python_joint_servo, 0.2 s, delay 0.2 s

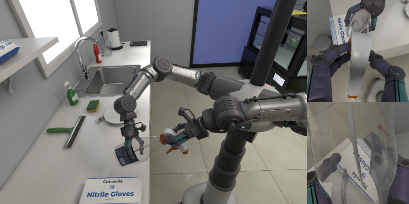R joints 125 36 37 70 -14 -51 -18, 466 -174 221, 31 59 -75, 89 10 45, 39, tips 0 -26 95, 8 23 97, -8 25 97. L joints 138 9 56 83 -30 -29 73, 403 -81 325, 39 -67 -63, -89 -46 -6, 17, tips 0 14 96, 8 -14 97, -8 -14 97. Torso joints 418. Camera 667 133 698, -56 -58 -59, -70 71 -5
right.servo_j([2.188, 0.633, 0.652, 1.221, -0.241, -0.890, -0.307])
right.gripper.move(0.039)
right.move_thumb(0.000, -0.026, 0.095)
right.move_index(0.008, 0.023, 0.097)
right.move_middle(-0.008, 0.025, 0.097)
left.servo_j([2.405, 0.163, 0.972, 1.456, -0.524, -0.501, 1.280])
left.gripper.move(0.017)
left.move_thumb(0.000, 0.014, 0.096)
left.move_index(0.008, -0.014, 0.097)
left.move_middle(-0.008, -0.014, 0.097)
torso.move(0.418)

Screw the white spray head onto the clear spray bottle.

right.servo_j([2.144, 0.531, 0.650, 1.026, -0.240, -1.204, -0.338])
right.gripper.move(0.024)
right.move_thumb(0.000, 0.009, 0.080)
right.move_index(0.008, -0.007, 0.085)
right.move_middle(-0.008, -0.007, 0.084)
left.servo_j([2.317, 0.239, 1.151, 1.507, -0.836, -0.583, 0.651])
left.gripper.move(0.002)
left.move_thumb(0.000, -0.017, 0.072)
left.move_index(0.008, 0.013, 0.081)
left.move_middle(-0.008, 0.013, 0.081)
